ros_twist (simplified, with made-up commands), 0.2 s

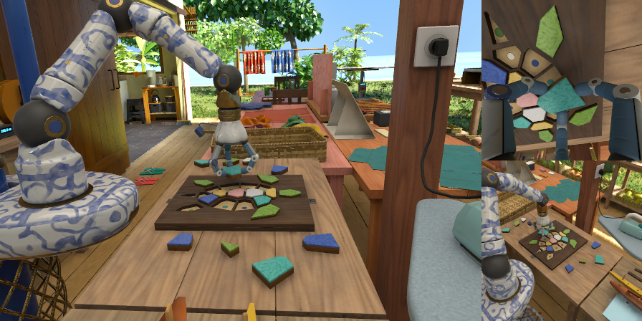R 464 167 52, 0 0 -100, 67 74 1, 46, tips 0 -32 134, 26 15 132, -26 15 133. Base. Camera 578 -705 348, -10 95 -28, 100 9 -4

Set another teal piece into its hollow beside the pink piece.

twist: {linear: {x: -0.011, y: -0.055, z: -0.039}, angular: {x: 0.01, y: 0.00, z: -0.09}}
gripper: {position: 0.031}
thumb: {thumb_x: 0.000, thumb_y: 0.000, thumb_z: 0.000}
index: {index_x: 0.000, index_y: 0.000, index_z: 0.000}
middle: {middle_x: 0.000, middle_y: 0.000, middle_z: 0.000}
cmd_vel: {linear: {x: 0.000, y: 0.000}, angular: {z: 0.00}}
